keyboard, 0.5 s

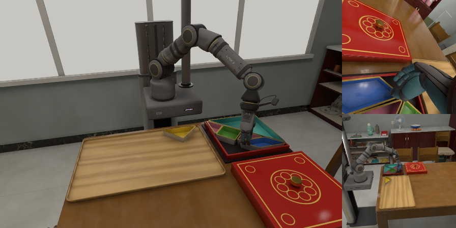R 276 475 651, 21 97 16, -56 25 -79, 17, tips 13 24 104, 20 54 105, 5 53 105. Base. Camera 1324, -2 48 88, 100 4 0

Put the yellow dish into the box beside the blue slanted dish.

> a43 r17 w19 k1 q20 j1 x1
